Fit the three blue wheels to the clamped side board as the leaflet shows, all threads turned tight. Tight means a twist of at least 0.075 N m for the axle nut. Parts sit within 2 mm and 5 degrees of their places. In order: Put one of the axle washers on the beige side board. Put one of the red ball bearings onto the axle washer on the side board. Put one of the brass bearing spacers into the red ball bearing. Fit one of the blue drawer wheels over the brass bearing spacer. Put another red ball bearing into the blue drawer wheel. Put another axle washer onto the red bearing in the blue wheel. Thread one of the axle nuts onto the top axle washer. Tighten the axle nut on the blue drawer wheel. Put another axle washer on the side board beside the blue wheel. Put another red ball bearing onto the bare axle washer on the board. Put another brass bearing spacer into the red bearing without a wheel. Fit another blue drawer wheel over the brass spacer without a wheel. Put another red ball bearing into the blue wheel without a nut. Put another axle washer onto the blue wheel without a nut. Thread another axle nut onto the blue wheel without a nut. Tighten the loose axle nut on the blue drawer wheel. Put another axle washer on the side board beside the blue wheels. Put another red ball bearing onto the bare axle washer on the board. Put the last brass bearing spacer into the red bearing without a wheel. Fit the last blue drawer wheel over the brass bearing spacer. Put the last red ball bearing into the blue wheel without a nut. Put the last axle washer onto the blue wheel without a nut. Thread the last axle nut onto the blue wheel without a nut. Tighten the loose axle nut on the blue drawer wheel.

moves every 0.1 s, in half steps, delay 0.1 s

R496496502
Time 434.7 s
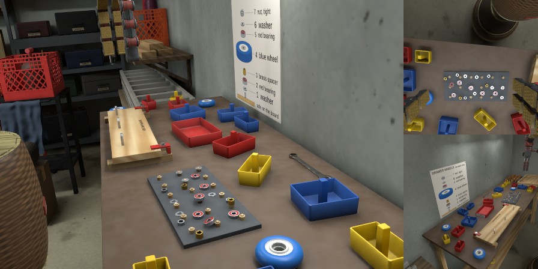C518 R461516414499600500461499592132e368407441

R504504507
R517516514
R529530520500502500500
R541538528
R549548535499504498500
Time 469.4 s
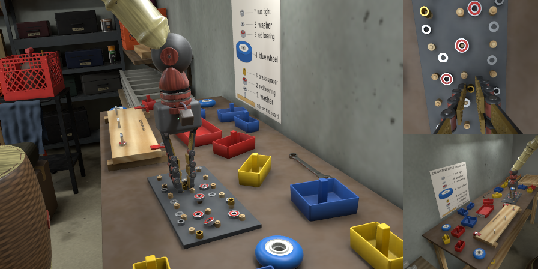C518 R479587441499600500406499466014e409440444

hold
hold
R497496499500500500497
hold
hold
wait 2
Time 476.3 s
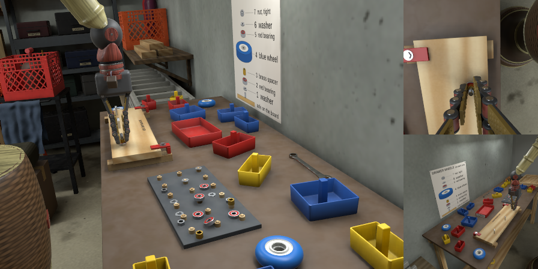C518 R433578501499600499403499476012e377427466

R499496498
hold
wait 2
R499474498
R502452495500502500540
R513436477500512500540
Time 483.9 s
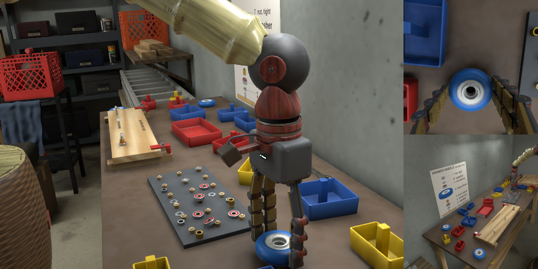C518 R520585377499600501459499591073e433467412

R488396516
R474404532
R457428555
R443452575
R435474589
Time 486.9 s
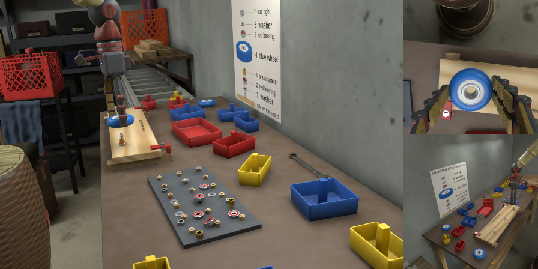C518 R433565500499600498459501591073e370423461

R499518498
hold
R499496498
hold
hold
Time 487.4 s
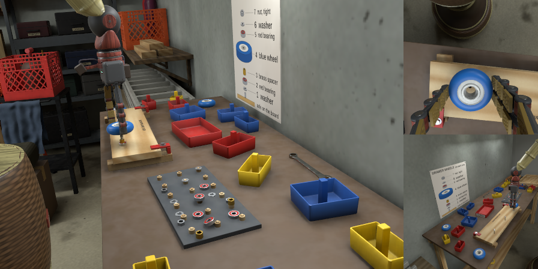C518 R432570501499600499459500591073e372424463

hold
R502496495
hold
R502496495
hold
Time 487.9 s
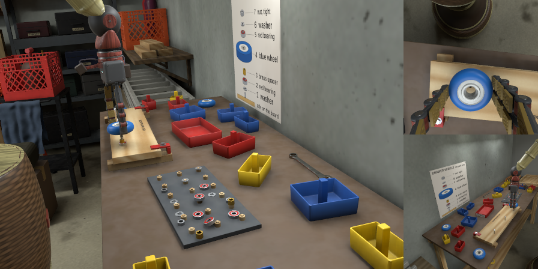C518 R433570501499600499459500591073e372424463

hold
hold
R497508499
R497518499
R496526497
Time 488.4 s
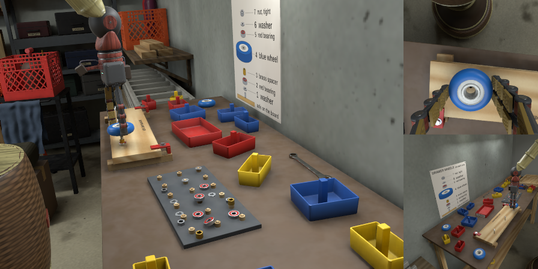C518 R433571501499600499459500591073e373424463

R499528498
R498528496
R498522496
R498514496
R499510498
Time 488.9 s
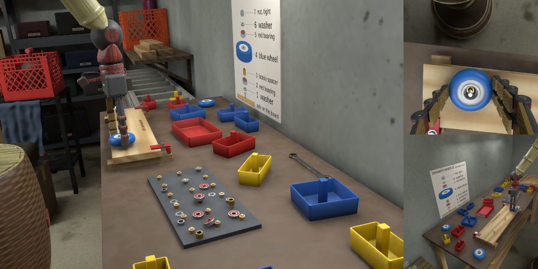C518 R433579501499600499459500591073e378427466

hold
hold
R499500498
R499498498
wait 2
R499498498500500500512
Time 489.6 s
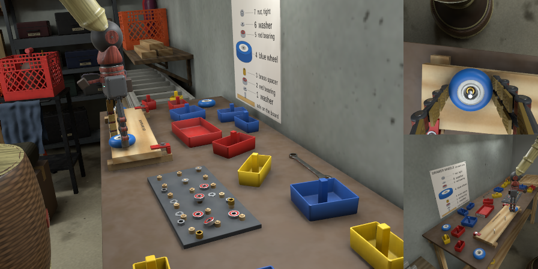C518 R433579501499600499459500591073e379428467

hold
hold
hold
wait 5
R498496496
hold
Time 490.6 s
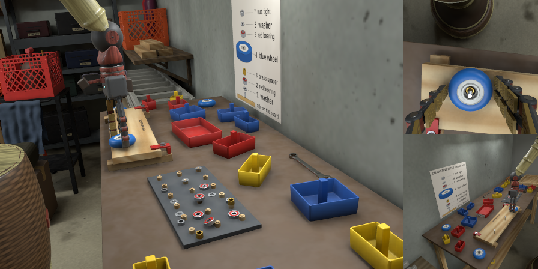C518 R433580501499600499459501591085e379428467

hold
hold
hold
R499476498
R502452495500500500460
R512432484500500500460
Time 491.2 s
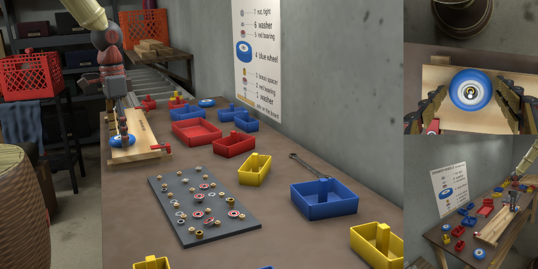C518 R432578501499600499459501591085e378427466

R526428468500502500460
R547442449
R565464432500502500500
R574482423500502500460
R575492420498504501460
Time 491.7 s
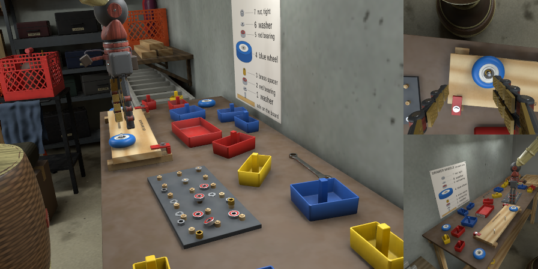C518 R442563491499600500460499592074e373423459

R572496419497502499462
R572498419497502499500
R574498418
R574498418499502498500
R574500418
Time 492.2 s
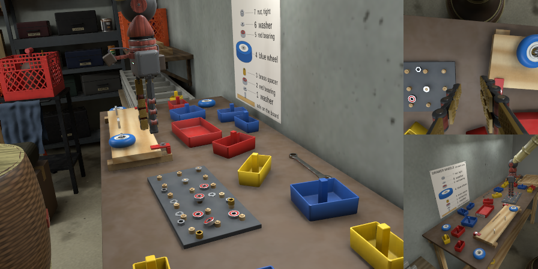C518 R461562470498600501462499593029e384425454

R574502418497502499500
R573508421497504499500
R572516424
R567534427498502496500
R558552436
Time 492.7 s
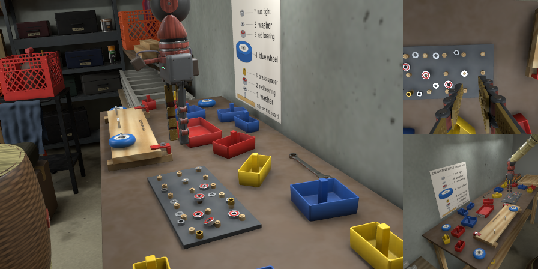C518 R481564449498600501465498593027e399431448

R538566456
R520568478499502498500
R505556493
R497538499
R496518502
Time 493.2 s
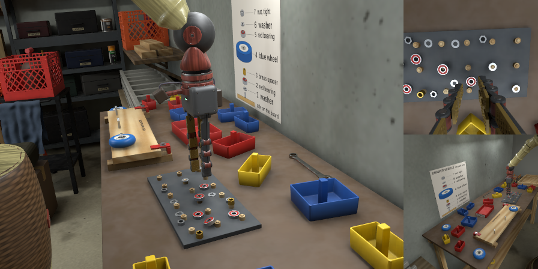C518 R491580439498600501466498594027e412441443

hold
hold
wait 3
R495496503
hold
hold
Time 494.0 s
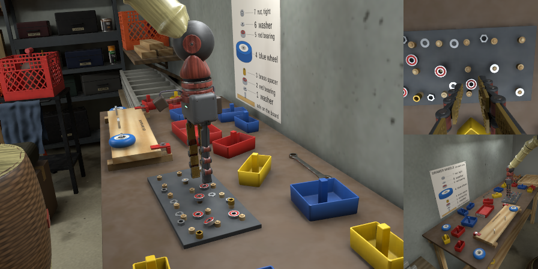C518 R490582439499600501466499594027e413442443

hold
R498504501
R496512502
R496518502
R496516502
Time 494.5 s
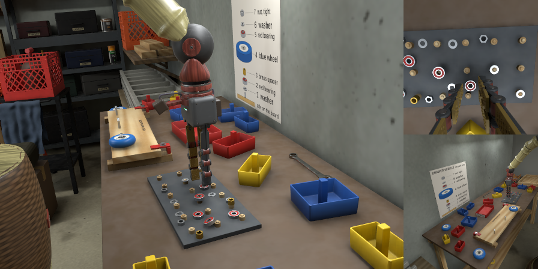C518 R490584440499600500466499594027e414442443

R498512501
R498508501
hold
hold
hold
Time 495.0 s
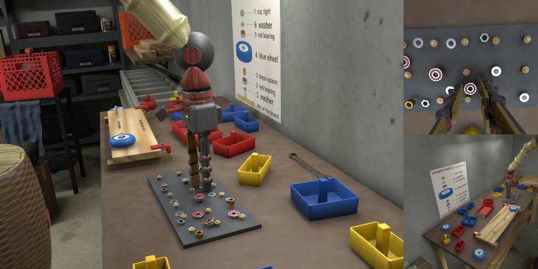C518 R490587440499600500466499594027e416444443

hold
R498498501500500500487
hold
hold
hold
R496496500
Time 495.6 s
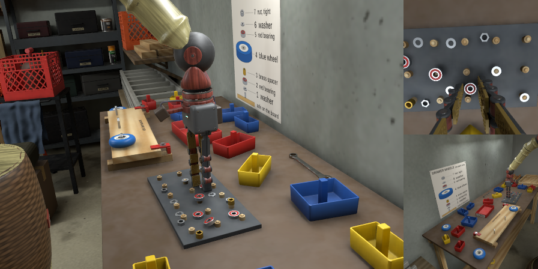C518 R490588440499600501466499594023e416444443

hold
hold
R498496501500500500493
hold
hold
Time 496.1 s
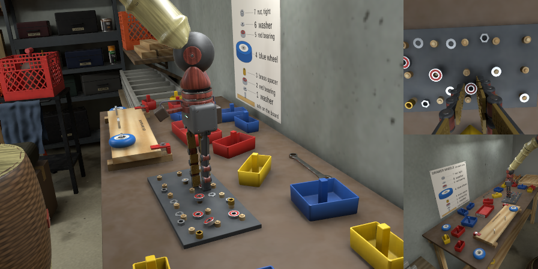C518 R490588440499600501466499594020e416444443

hold
R498474501
R496452502
R492428507
R484416513498498501500
R469414531
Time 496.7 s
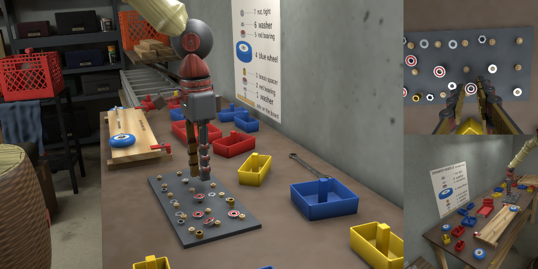C518 R490579440499600501466499594020e411440444

R452428549500498500500
R439448563500498500500
R432466572
R427482575501498502500
R425492576
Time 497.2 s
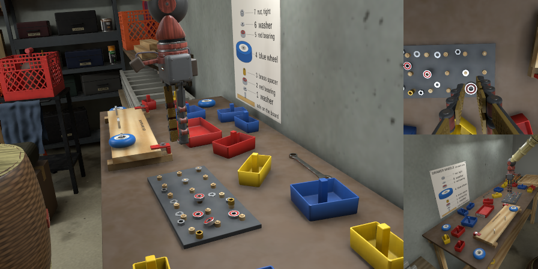C518 R477563453500600499464501593020e395429449

R425496576501496502500
R425498576
R425498576
R425498576503498501500
R425500576
